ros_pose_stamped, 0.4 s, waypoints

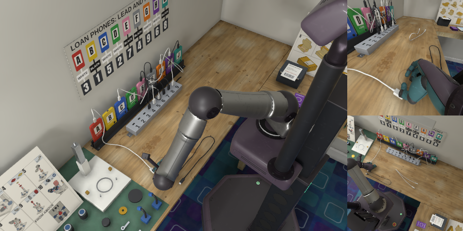R 359 339 6, 52 6 -85, 12 -99 0, 9, tips 17 30 106, 18 64 108, 6 43 74, -10 40 67, -22 39 59. Base. Camera -175 811 1168, 45 -47 -76, -72 -69 0
pose: {position: {x: 0.3593, y: 0.3395, z: 0.0058}, orientation: {x: -0.961, y: -0.056, z: -0.272, w: 0.015}}
gripper: {position: 0.0091}
thumb: {thumb_x: 0.0174, thumb_y: 0.0298, thumb_z: 0.1065}
index: {index_x: 0.0177, index_y: 0.0643, index_z: 0.1083}
middle: {middle_x: 0.0063, middle_y: 0.0435, middle_z: 0.0745}
ring: {ring_x: -0.0099, ring_y: 0.0400, ring_z: 0.0666}
little: {little_x: -0.0216, little_y: 0.0394, little_z: 0.0595}
base: {forward: 0.0000, left: 0.0000, turn_left: 0.000}

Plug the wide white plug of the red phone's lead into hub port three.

pose: {position: {x: 0.3568, y: 0.3550, z: 0.0062}, orientation: {x: -0.961, y: -0.060, z: -0.270, w: 0.015}}
gripper: {position: 0.0099}
thumb: {thumb_x: 0.0175, thumb_y: 0.0298, thumb_z: 0.1059}
middle: {middle_x: 0.0064, middle_y: 0.0431, middle_z: 0.0741}
ring: {ring_x: -0.0102, ring_y: 0.0405, ring_z: 0.0658}
little: {little_x: -0.0214, little_y: 0.0395, little_z: 0.0595}
base: {forward: -0.0003, left: 0.0003, turn_left: 0.000}
